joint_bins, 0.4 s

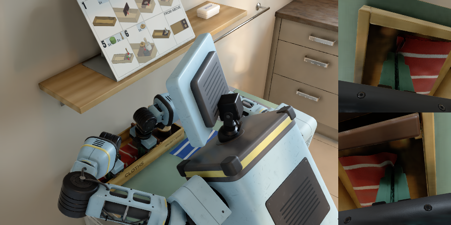R joints 131 4 -89 85 82 -89 -9, 549 54 32, 21 1 -98, -98 0 -21, 2. L joints -23 137 57 111 95 -66 -27, 548 227 30, 21 0 -98, 98 1 21, 3. Torso joints 247. Base. Camera -293 716 1052, 56 -56 -61, -73 -69 -4

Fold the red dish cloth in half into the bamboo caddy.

128 128 128 128 128 128 128 43 128 128 128 128 128 128 128 41 128 128 128 128
